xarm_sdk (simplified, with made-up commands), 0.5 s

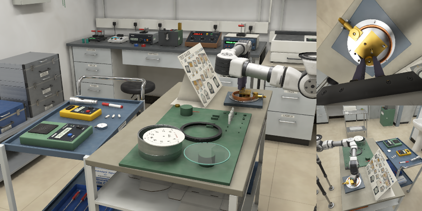R 562 -429 73, -1 0 -100, 52 86 0, 22. Base. Camera 342 1399 632, 34 -87 -35, -93 -36 -2
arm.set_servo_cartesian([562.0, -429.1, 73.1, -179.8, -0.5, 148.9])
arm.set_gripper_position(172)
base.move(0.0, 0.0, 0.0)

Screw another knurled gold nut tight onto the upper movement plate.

arm.set_servo_cartesian([562.7, -428.4, 72.2, -179.6, 0.0, 107.0])
arm.set_gripper_position(2)
